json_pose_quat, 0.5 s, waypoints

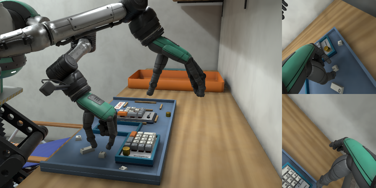R 606 -250 195, 0 0 -100, 100 0 0, 96, tips 15 -12 123, 21 106 124, 4 106 125, -13 107 122, -28 104 102. L 419 -234 49, -1 1 -100, -97 25 1, 13, tips 15 -27 125, 15 -66 125, 6 -43 74, -10 -40 66, -22 -39 59. Base. Camera 498 -825 347, 4 96 -27, 100 -5 -1
{"right": {"position": [0.606, -0.250, 0.195], "rotation": [0.000, -0.707, -0.707, 0.000], "gripper": 0.096, "thumb": [0.015, -0.012, 0.123], "index": [0.021, 0.106, 0.124], "middle": [0.004, 0.106, 0.125], "ring": [-0.013, 0.107, 0.122], "little": [-0.028, 0.104, 0.102]}, "left": {"position": [0.419, -0.234, 0.049], "rotation": [0.000, 0.611, -0.792, -0.004], "gripper": 0.013, "thumb": [0.015, -0.027, 0.125], "index": [0.015, -0.066, 0.125], "middle": [0.006, -0.043, 0.074], "ring": [-0.010, -0.040, 0.066], "little": [-0.022, -0.039, 0.059]}, "base": [0.000, 0.000, 0.000]}

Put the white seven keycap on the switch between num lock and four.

{"right": {"position": [0.606, -0.249, 0.195]}, "left": {"position": [0.419, -0.235, 0.034], "rotation": [0.000, 0.611, -0.792, -0.002], "thumb": [0.015, -0.027, 0.124], "little": [-0.021, -0.040, 0.059]}}
